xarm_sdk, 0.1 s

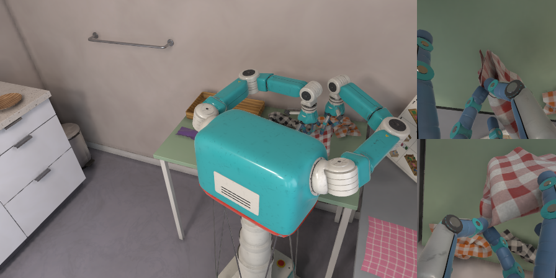R 500 -72 200, 7 1 -100, 16 99 3, 0, tips 0 -7 120, 76 0 122, 0 4 118, -75 0 122. L 383 -7 201, 6 1 -100, 26 97 3, 0, tips 0 5 123, 78 0 121, 0 -6 122, -81 0 120. Base. Camera -696 -468 1095, 55 55 -62, 65 -75 -9
right.set_servo_cartesian([499.8, -72.5, 200.1, 178.5, 3.9, 170.6])
right.set_gripper_position(0)
right.move_thumb(0.0, -6.6, 119.8)
right.move_index(75.8, 0.0, 121.7)
right.move_middle(0.0, 3.6, 117.5)
right.move_ring(-75.4, 0.0, 121.7)
left.set_servo_cartesian([382.9, -6.7, 200.8, 178.3, 3.1, 165.0])
left.set_gripper_position(0)
left.move_thumb(0.0, 5.3, 123.2)
left.move_index(78.4, 0.0, 121.0)
left.move_middle(0.0, -5.9, 122.4)
left.move_ring(-80.9, 0.0, 120.0)
base.move(0.0, 0.0, 0.0)

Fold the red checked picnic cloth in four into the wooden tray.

right.set_servo_cartesian([497.6, -74.5, 198.3, 178.0, 3.7, 164.9])
right.move_thumb(0.0, 18.2, 98.1)
right.move_index(76.1, 0.0, 121.5)
right.move_middle(0.0, -26.5, 86.9)
right.move_ring(-75.5, 0.0, 121.6)
left.set_servo_cartesian([387.7, 2.3, 200.5, 177.7, 3.5, 159.4])
left.set_gripper_position(3)
left.move_thumb(0.0, -27.0, 93.4)
left.move_index(78.6, 0.0, 120.9)
left.move_middle(0.0, 34.0, 78.5)
left.move_ring(-84.4, 0.0, 117.2)
